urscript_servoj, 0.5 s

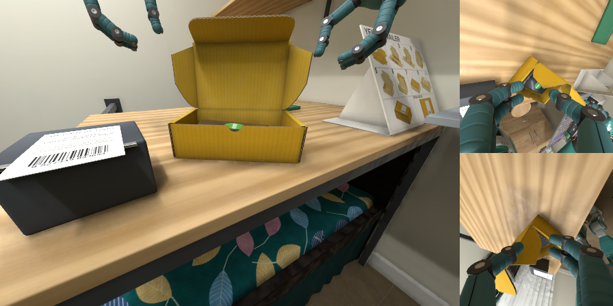R joints 87 65 -33 84 -75 95 4, 563 -205 1022, 4 50 -86, -79 -51 -34, 40, tips 0 -29 145, 12 28 147, -12 28 146. L joints 135 76 -104 91 -42 63 -24, 557 162 1056, 10 -52 -85, 55 -68 49, 39, tips 0 28 145, 12 -28 146, -12 -28 146. Torso joints 415. Base. Head 0 25. Camera 192 0 977, 91 0 -42, 0 -100 0
servoj([1.5124, 1.1415, -0.5744, 1.4745, -1.3117, 1.6566, 0.0754]) # right
rq_move(174) # right
set_thumb([0.000, -0.029, 0.145]) # right
set_index([0.012, 0.028, 0.147]) # right
set_middle([-0.012, 0.028, 0.146]) # right
servoj([2.3487, 1.3317, -1.8070, 1.5813, -0.7373, 1.1058, -0.4178]) # left
rq_move(176) # left
set_thumb([0.000, 0.028, 0.145]) # left
set_index([0.012, -0.028, 0.146]) # left
set_middle([-0.012, -0.028, 0.146]) # left
set_torso([0.415])
set_base([0.000, 0.000, 0.0000])
set_head([0.0009, 0.4370])

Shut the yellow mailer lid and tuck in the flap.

servoj([1.5698, 1.0860, -0.6073, 1.3781, -1.3541, 1.6703, 0.0368]) # right
set_index([0.012, 0.028, 0.146]) # right
servoj([2.2207, 1.0445, -1.7860, 1.0964, -0.6213, 1.3335, -0.4679]) # left
rq_move(174) # left
set_thumb([0.000, 0.029, 0.145]) # left
set_base([0.000, 0.000, -0.0001])
